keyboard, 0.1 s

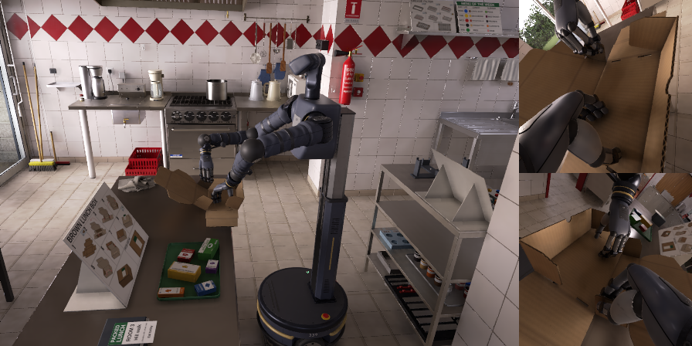R -240 797 1819, 5 100 1, 18 0 -98, 0, tips 15 40 124, 20 53 126, 4 52 124, -12 51 121, -28 49 109. L -150 843 1648, -1 100 0, 76 1 -65, 62, tips 15 -8 124, 21 -85 125, 4 -85 125, -13 -86 122, -27 -88 109. Base. Camera 1740, 1 38 93, 100 -3 0

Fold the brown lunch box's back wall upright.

R> d6 f3 s1 k1 q2 j1 L> x15
